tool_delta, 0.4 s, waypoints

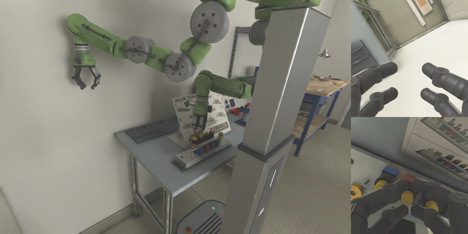R 139 409 797, -1 100 -1, 43 1 90, 3, tips 19 -8 147, 18 11 147, -18 9 147, -18 -9 147. L -409 209 817, 0 100 1, -99 0 -16, 30, tips 19 23 147, 18 -23 147, -18 -23 146, -18 23 147. Base. Camera 551, 2 40 92, 100 -4 0

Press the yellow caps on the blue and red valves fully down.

R482536513499500500497t500513494i500482492m500481492r500518492 L500500500500500500499t500500500i500500500m500500499r500500500 B500500500
